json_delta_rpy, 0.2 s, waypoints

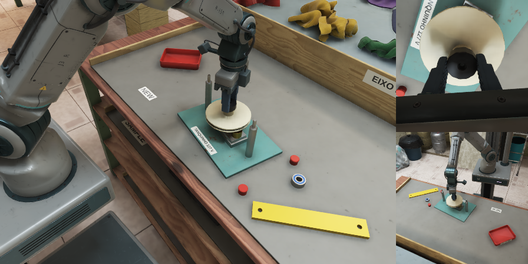R 538 -175 128, 0 -1 -100, 96 28 0, 38. Base. Camera 15 -579 661, 50 51 -70, 71 -70 0

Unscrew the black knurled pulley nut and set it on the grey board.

{"arm": {"position": {"x": -0.5, "y": -0.1, "z": -1.4}, "rotation": {"roll": -0.1, "pitch": -0.5, "yaw": 49.8}, "grip": 0.00}, "base": {"forward": 0.2, "left": 0.0, "turn_left": -0.1}}
